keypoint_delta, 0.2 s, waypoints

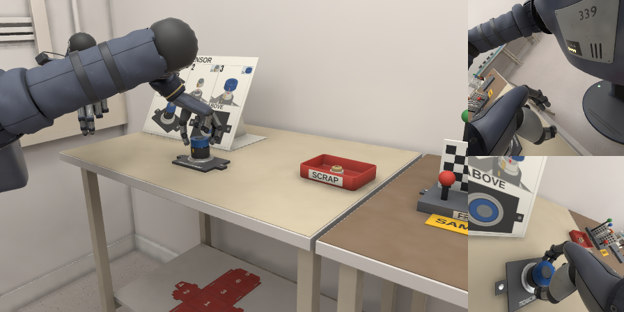R -101 292 1075, 0 100 0, 99 0 15, 53, tips 13 11 124, 24 79 125, 6 79 126, -10 43 56, -22 42 51. L -377 235 1014, 0 100 -1, -35 1 94, 39, tips 15 -20 125, 24 -74 126, 6 -74 125, -10 -40 66, -21 -39 60. Base. Camera 1209, -1 30 95, 100 3 0

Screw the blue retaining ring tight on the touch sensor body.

R500500500516500472485500528t501502500i500499500m500499500r500499504l500499504 L500500500502500496499501504t500500500i500500500m500499501r500500500l499500500 B500500500
